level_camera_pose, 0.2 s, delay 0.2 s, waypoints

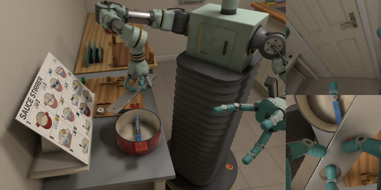R -34 559 750, 1 100 -3, -78 3 63, 32, tips 0 -20 129, 24 9 132, -24 9 131. L 228 394 345, -88 7 -47, -47 -7 88, 142, tips 0 82 147, 71 -41 147, -71 -41 147. Base. Camera 788, -2 62 79, 100 3 0
R492640437501600497422503563032t500500500i500500500m500500500 L557599336412507453453493588142t500500500i500500500m500500500 B500500500

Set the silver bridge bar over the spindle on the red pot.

R499645425501600493407504537018t500503498i480495486m516496492 L557598336412507453453493588142
